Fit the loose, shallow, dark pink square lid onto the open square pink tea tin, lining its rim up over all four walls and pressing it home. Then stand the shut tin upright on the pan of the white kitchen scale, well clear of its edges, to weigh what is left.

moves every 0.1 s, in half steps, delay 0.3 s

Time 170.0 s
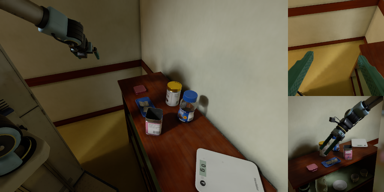C539 R429574423484566573599509513080e392485315

hold
R504502499500502500500
R511504502500506500500
R522510507499514498500
R535518510498520497500
R548524514498526497500
R557528518499534496500
R560532518499536496500
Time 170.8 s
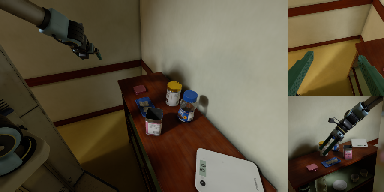C539 R436577425494567574600508501080e393485317

R560532518499536496500
R561530520498536497500
R561530517497536495500
R563530516496536498500
R562532514496538501500
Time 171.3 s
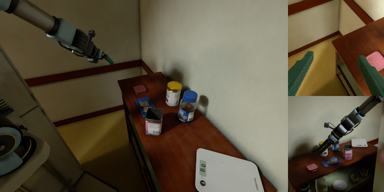C539 R450585429518568571596505471080e398486326

R559532514496536501500
R555530514494536502500
R558528515493536504500
R558530512493536507500
R555530511491534508500e537526545
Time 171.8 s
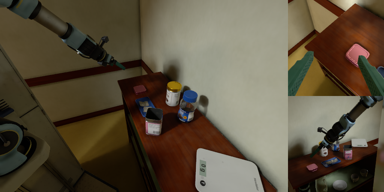C539 R466595434540572557580502440080e400491342

R554530513491532508500
R552534514490532511500
R554540513490534511500
R555552511492532510500
R555566514492528510500
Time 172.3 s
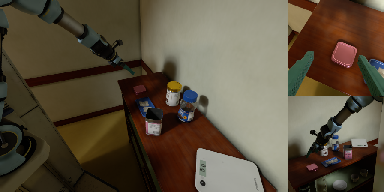C539 R482604438549580536557502418080e411499355

R549572513496522508500
R538572511498514504500e540554543
R523556506498506501500
R514538503
R506518501
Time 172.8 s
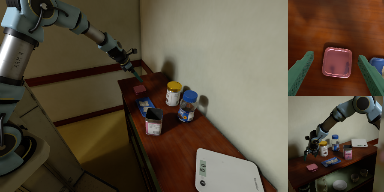C539 R495623441549585519536500407080e423514370

hold
hold
R500498500
hold
R499500498
R496508493
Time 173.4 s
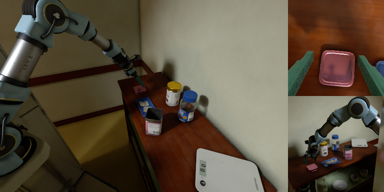C539 R497628442549585518535500406080e425517372

R493518490500502500500
R492528488
R491534487500502500500
R495528492
R498518497
R499512498
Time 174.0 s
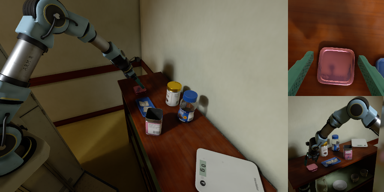C539 R496633440549585518534500406080e424519375

R500510500
R500504500
hold
hold
R499500498501500502460
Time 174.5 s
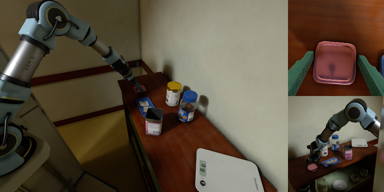C539 R495638439549585517534499406080e423521377

R499500498501500502460
R499502498502500499460
R500502500502500499490
R499500498501500502490
R499492496501502502490
R501478490500506500500
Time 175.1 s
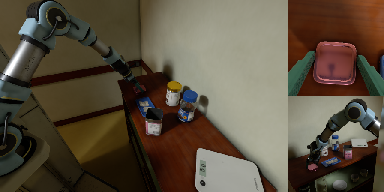C539 R495638439550585518534500406076e423521377

R502456482500510500500
R503440472500512500500
R506426458500516500500
R508422442500520500500
R511428429498522501500
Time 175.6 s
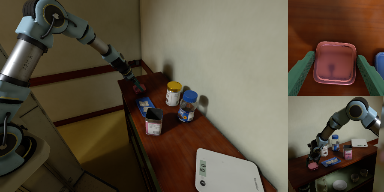C539 R496630435550585515528500404076e422516372

R509438420498522501500
R510450412500522500500
R512460406500522500500e478466459
R513470403498522501500e482470462
R512476401498520501500
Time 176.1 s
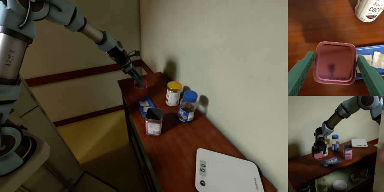C539 R498613418552585506510501401076e418503358

R512480399499520498500
R512480401499518498500
R513484403500516500500
R511490404500514500500
R511496407498512501500
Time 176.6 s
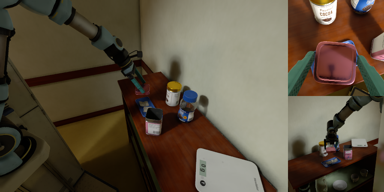C539 R501606392552585495491500400076e414496346

R511500411498508501500
R509506420500506500500
R507506433
R504506455
R504504473
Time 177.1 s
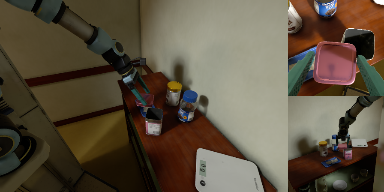C539 R505604366551585490480500402076e413492336

R501502487
hold
hold
hold
hold
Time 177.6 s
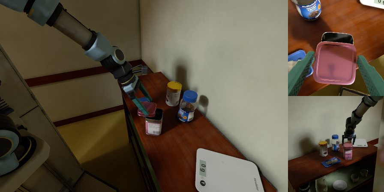C539 R506606357551585489479500402076e413491334

hold
R500496500
hold
R500498500
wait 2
R506500498
R516500495
R529500490
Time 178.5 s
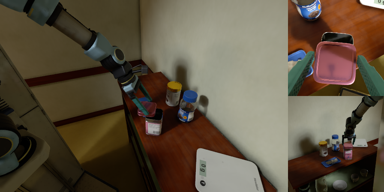C539 R506606357551585489479500402076e413491334

R537502488
R529508490
R516514495
R506514498
R502512499
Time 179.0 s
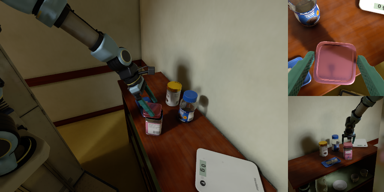C539 R513607355551585489479500402076e418493335

R500508500
R499508498
R499504498
hold
hold
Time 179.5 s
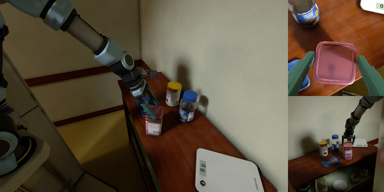C539 R514610355551585489479500402076e420494337

R500504500
R500510500
R500514500
R500514500
R502514499
R503518498
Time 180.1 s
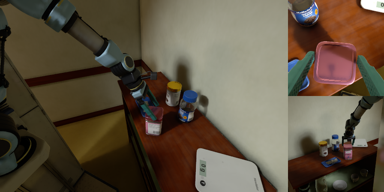C539 R514612355551585489479500402076e421495339

R503522498
R503526498
hold
hold
R503518498
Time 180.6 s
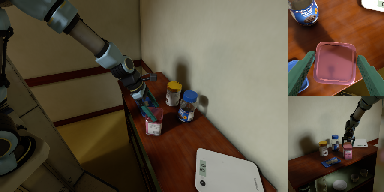C539 R514613355552585489479500402076e421496340

R502508499
R499496498
R499484498
R499476498
R498476501
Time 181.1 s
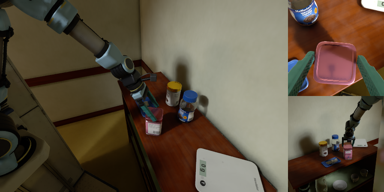C539 R514613355551585489479500402076e421495339

R500486500
R500494500
hold
hold
hold
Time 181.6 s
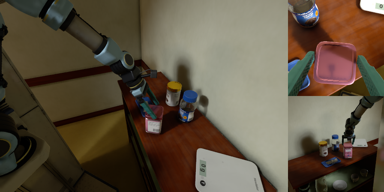C539 R514609355551585489479500402076e420494336

R506490494
R515482486498502501500
R531472470
R548466457500504500500
R564470444502504499500
R574480435499504498500
R578490430499504498500e552516463
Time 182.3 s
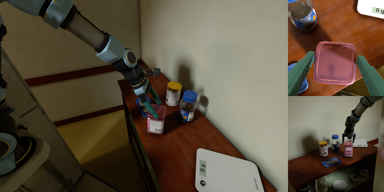C539 R519605351550586488478499402076e422494332

R579496431500504500500e560520453
R582496427502504499500e561524451
R581496430501504497500e560528449
R580496428499504498500e559532444
R580496428500504500500e559536447
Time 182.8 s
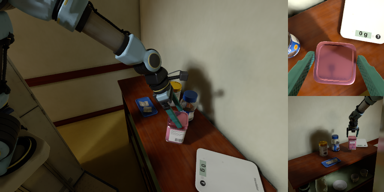C539 R540601333550586486474499403076e437498322

R580496428500504500500e558540446
R579496431501504497500e556544447
R580496428501504497500
R578498432499504498500
R569506438499504498500e551556457
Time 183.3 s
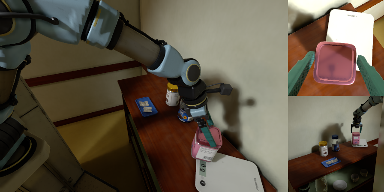C539 R563601313549586484470499405076e453509306

R556514451
R531522470502502499500
R508526495
R499522498
R498514501
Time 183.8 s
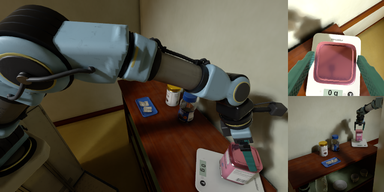C539 R581604297549585482467499406076e465522297

R498506501
hold
hold
hold
hold
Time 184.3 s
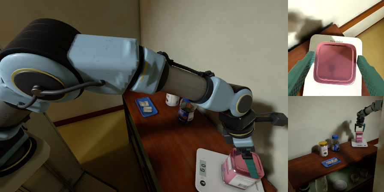C539 R582609297549585482467500406076e466524297

R497496499
hold
R497496499
hold
R498496501
hold
R498498501498500501510
hold
R499496498
R499490498
R497480499
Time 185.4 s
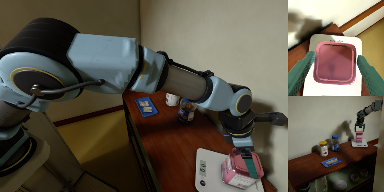C539 R582609297548586482467499406080e466524298

R491464504
R483450507
R469438511
R458434513
R457438514
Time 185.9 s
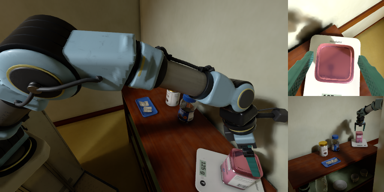C539 R580603298549586482467499406080e463520297

R466450513500500500500
R477466508
R484480505
R492490503
hold
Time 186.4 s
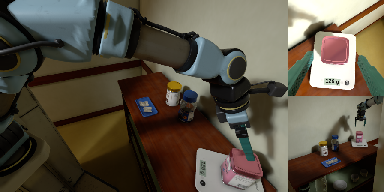C539 R571588301549585482467499406080e453510298

R499498498
hold
hold
hold
hold
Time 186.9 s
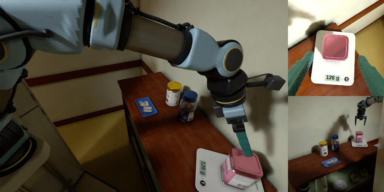C539 R570586301549586482467499406080e452509298

hold
hold
hold
hold
hold
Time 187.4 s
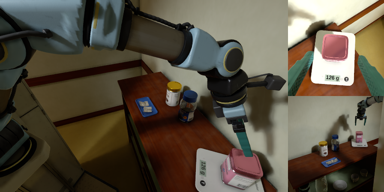C539 R570586301549586482467499406080e452509298

hold
hold
hold
hold
hold
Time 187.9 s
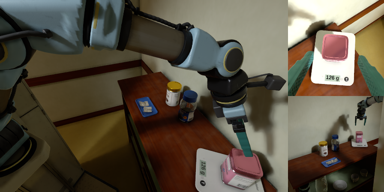C539 R570586301549586482467499406080e452509298

done
